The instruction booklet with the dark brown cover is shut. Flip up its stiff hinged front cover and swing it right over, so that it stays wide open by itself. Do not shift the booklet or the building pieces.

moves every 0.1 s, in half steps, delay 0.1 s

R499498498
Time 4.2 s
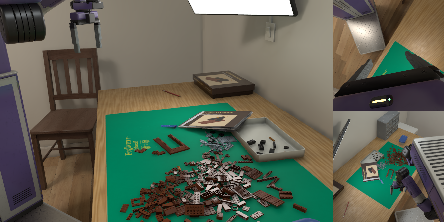C520 R414551595500600500556500583110e338521595

R510500493502504499500
R526506484503510498500
R545510473504518495500
R560514467505524494500
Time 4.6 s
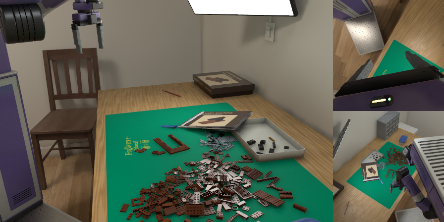C520 R418552593502600501561498580110e340521596

R574518460507530493500
R589522452510538493500
R600524447513546491500e595516531
R603524444515550490500
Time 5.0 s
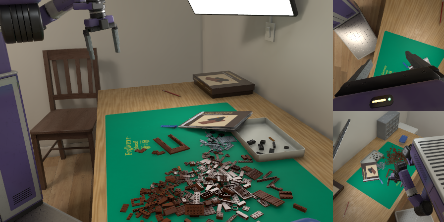C520 R436557584508599507579490561110e354522602

R603524442517552490500
R605524441520554491500
R606526442521556492500
R606528442524558493500e620526496
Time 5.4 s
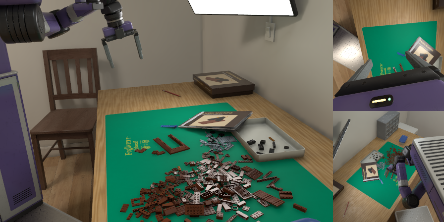C520 R460563572518597515595479522110e378523607

R606528442527560493500e623540484
R606528442528560495500e615518480
R604528443532562497500e611518473
R604528443535562497500e606518467
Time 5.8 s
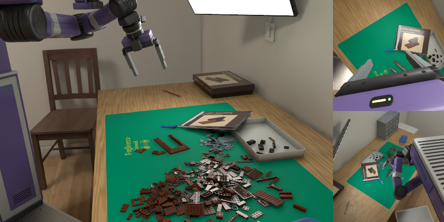C520 R484570559530592524594477473110e405527605

R603528444539562499500e604524456
R601528448540560501500e593534451
R596530449541558503500e585534447
R593530451544558503500e575526450
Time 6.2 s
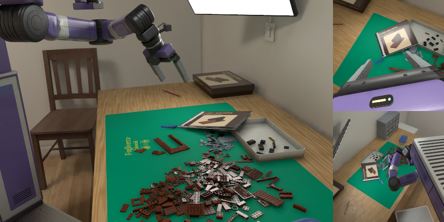C520 R507577547542585533570493429110e428533595

R591530455547556504500e568524447
R588530458548554505500e560530446
R583532458549554507500e552538441
R581534462552552507500e547528445
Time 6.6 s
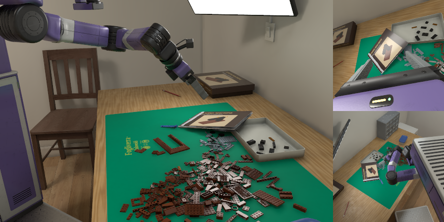C520 R527584537553574540534525409110e444539583

R576536466553548509500e542526446
R571538469554546511500e534526451
R563540475554544511500e533508457
R553540482552538512500
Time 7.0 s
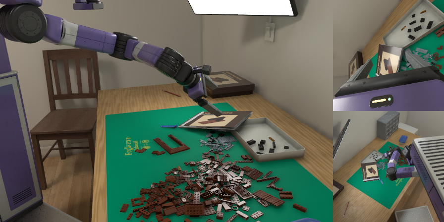C520 R543593529563562547498561421110e454545571

R542536490547532511500
R530534498539526509500
R520528501529520506500
R511520502521514505500
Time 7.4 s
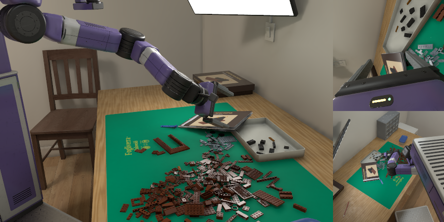C520 R552602527570551550477582448110e462541563

R504510502514508502500
R500504500
hold
hold
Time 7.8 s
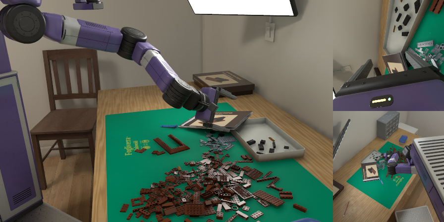C520 R554604527572548551473586457110e463541561

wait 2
R497496500
R497494500
R497492500
R497494500
hold
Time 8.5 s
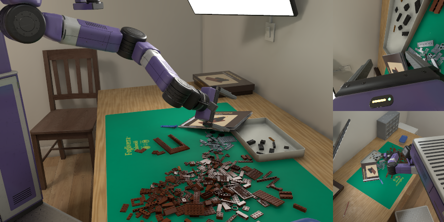C520 R553604527571548551473586457110e463541561

hold
R501504512507498493500
R503510522512496486500
R508510521509498489500
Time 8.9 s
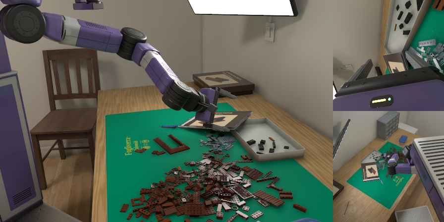C520 R554605529573544553476588459110e463541561

R511506519505498494500
R509504516
R508500511
R507496510
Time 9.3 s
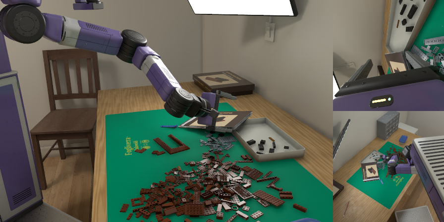C520 R556607533574539555480590462110e463543559

R503494508
R501492504
R500488503
R497484502504500495500
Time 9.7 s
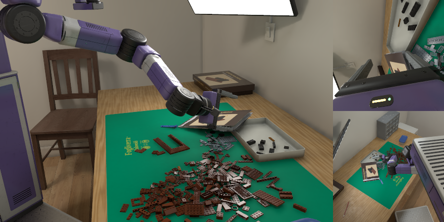C520 R557606535573539555480590462110e463543560

R494484502507498490500
R492486499514496482500e503522480
R490488497522494475500
R490492497523494474500
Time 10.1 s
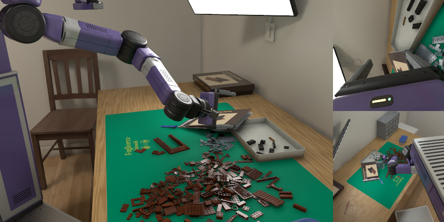C520 R556604535576527560490595469110e463544559

R493492500523494474500
R495494503520494476500
R499494506516496481500
R499494506512498486500
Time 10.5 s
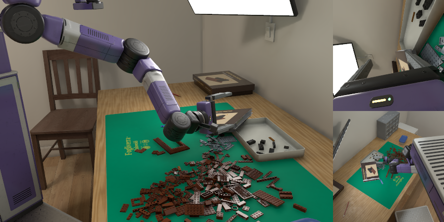C520 R555603536576503565509598485110e465551550

R499494506507498490486
R500498503501498492500
R495500503497498492472
R495498503494500492500
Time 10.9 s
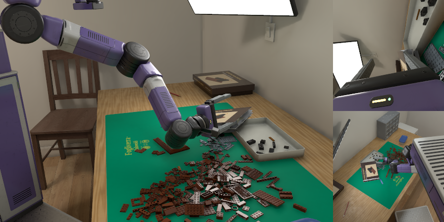C520 R555603537574494566518598489082e465554546

R495496503493500490485
R495496503493500490500
R494496502494500492486
R496496501494500492500
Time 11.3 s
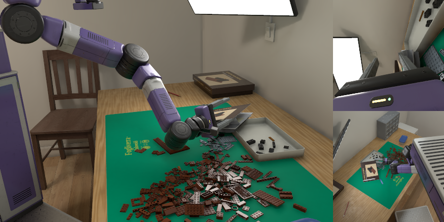C520 R554603538574493567523596484057e464555547

R497498500495500493486
R497498500495500493500
R496496501495500493485
R496496501497500492500
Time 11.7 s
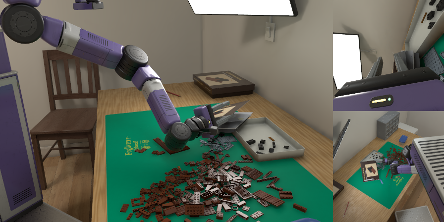C520 R554603538574492567529594480029e464557547

R497496500497500492488
R499496498495500493500
R497496500495500493487
R496496501495500493500
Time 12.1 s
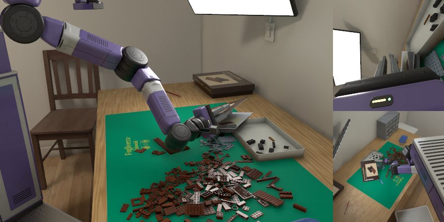C520 R554603538573490567533592478003e463558546

R496492501495500493500
R494488502497500492500
R492484503498500494500
R493482505497500495500
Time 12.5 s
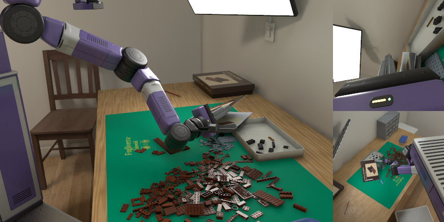C520 R553602538573488568538589475000e463558547

R493480505495500493500
R491482504497500492500
R491482504497500492500
R492482506497500492500e492504513
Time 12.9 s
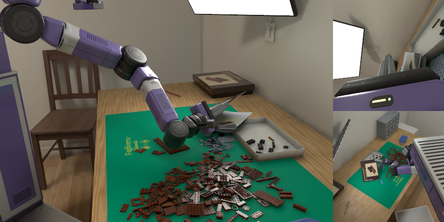C520 R551598539572487568542586472000e462557549

R492482506497500492500e488510514
R492484503498500494500e486512512
R494488502498500497500e490512507
R496492501
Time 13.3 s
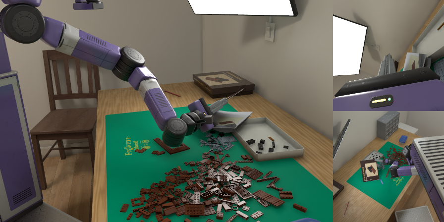C520 R550595540572486568546583469000e460559552

R497494500502500499500
hold
hold
R497496500
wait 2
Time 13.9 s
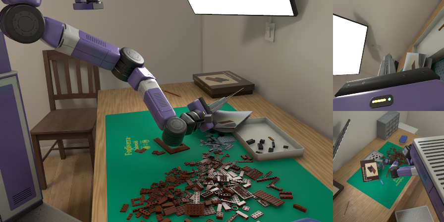C520 R550595541572486568546583469000e459559553

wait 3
R486476508495500489500e481514518
R468454518487500478500e458530537
R452440529480500468500e437542549
R439430538475500461500e423552550
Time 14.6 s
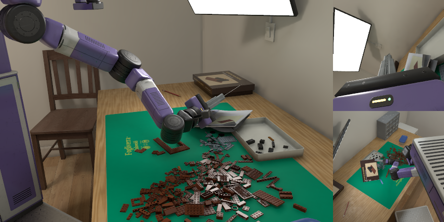C520 R547591542571484569553577464000e455563557

R427432546473498458500e409560545
R421438551469498456514e400568532
R418448553469498456500e389574517
R413458557470498458500e382576500
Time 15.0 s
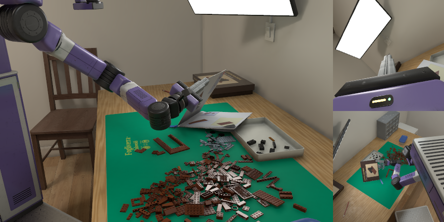C520 R532577552565478573572548451004e435575567

R411468561470498455500e381572488
R411478561472498454500e396550495
R411490561470496455500
R410500564467494457500
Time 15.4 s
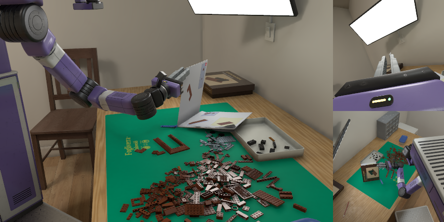C520 R513570565556475579583510445014e410589567

R415512560462488461500e421538468
R420524554459482463503e435546446
R429532545456478465500e458540441
R436534541454478469508e466544424
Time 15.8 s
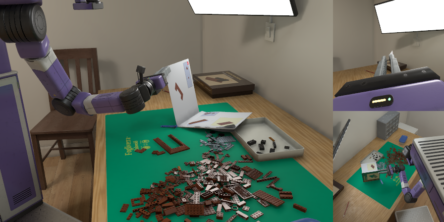C520 R494572578542483589584470455014e393596561

R442540539453478472500e474542418
R447544535454476474506e487530433
R449546531454476474500
R452550529453476472506
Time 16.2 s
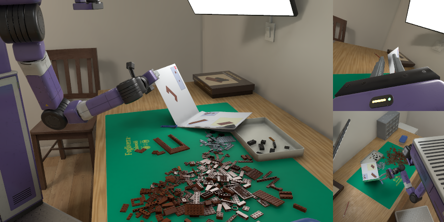C520 R480582588523512597577437489028e388605543

R455554530453476472500
R458558527454478474508
R463560524454478474500
R466562521453476472510
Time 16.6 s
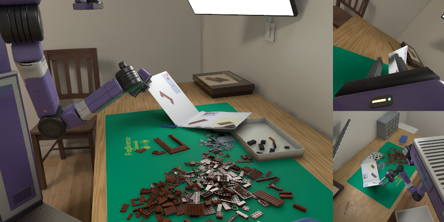C520 R471593594513538591563426522042e387608535

R469566519453476472500e514508451
R471568518454478474514e512504469
R476570517453478475500e505500507
R480570514451480479500e494492546
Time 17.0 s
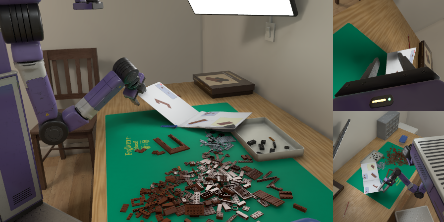C520 R464608599510566575540429558066e390609524

R484560509448484488500e490482586
R488548504448488495488
R493528497458494500500
R495512493472498502500
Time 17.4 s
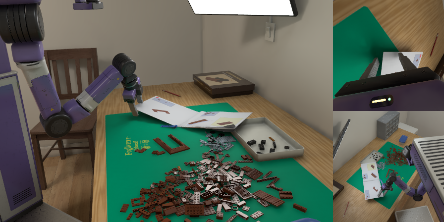C520 R461623601509588546523453585066e389606539

R497506492481500504500
R508500497484502502500e482472569
R502504496484500502500e453448610
R485514493482498505500e456452590
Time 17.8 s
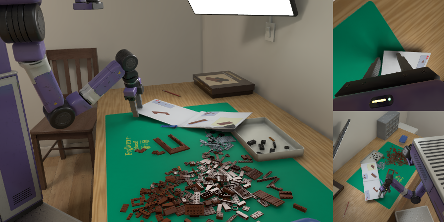C520 R462625600508595530523469592054e388602552

R486516490477498506495e480464555
R494514487469500508500e497464551
R496512491466500507494e501464550
R497508492475500506500e501474536
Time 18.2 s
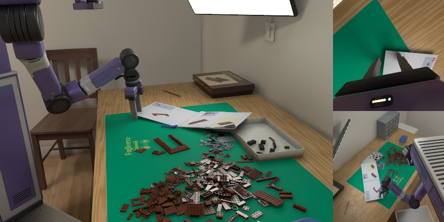C520 R459628598502599513523487596049e382592568

R497504495485500503500e499484520
hold
hold
hold
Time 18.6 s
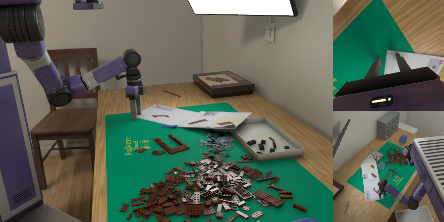C520 R459630597500600500523500597048e382588573

R499496498
R499480498e496486515
R499460496500500500532e491470536
R499436491e488450552
R496418483500500500540e486432564
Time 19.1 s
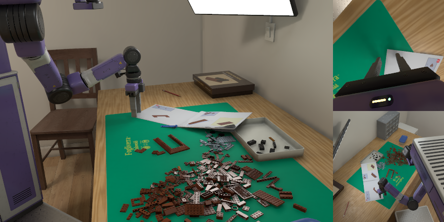C520 R459626597500600500523500597052e381585577

R494406477500500500537e485418569
R492406474e487414565
R492424474e493424552
R493446480e495442535
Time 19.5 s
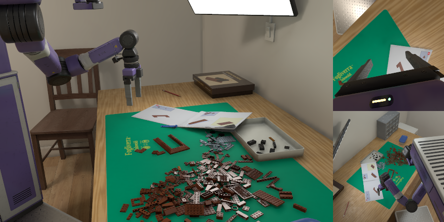C520 R458607593500600501523499597110e378568591

R497472490e498470518
R499490496
hold
hold
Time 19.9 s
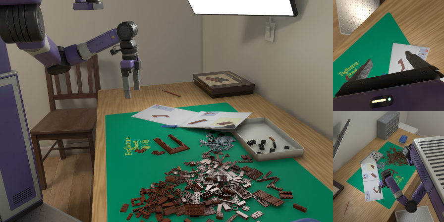C520 R458600590500600500523500597110e378560596

hold
hold
hold
hold
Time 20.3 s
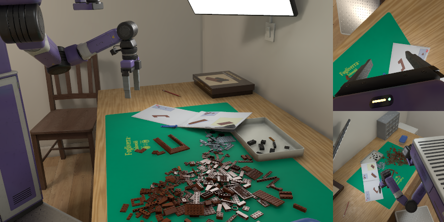C520 R458600590500600500523500597110e378560596

hold
hold
hold
hold
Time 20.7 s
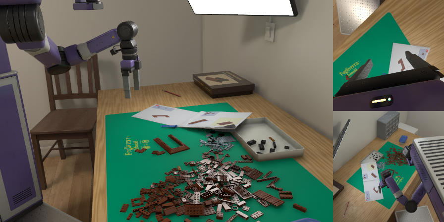C520 R458600590500600500523500597110e378560596

done
